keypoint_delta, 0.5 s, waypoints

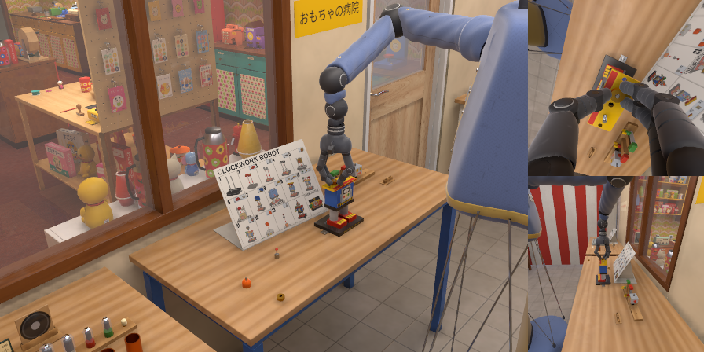R 215 801 1665, -1 100 0, -91 -1 41, 13, tips 0 -19 176, 15 15 178, -15 18 178. Base. Camera 1000, -2 42 91, 100 5 0

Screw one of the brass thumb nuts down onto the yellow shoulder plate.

R500499501519499518480499482t500490500i500510500m500509500
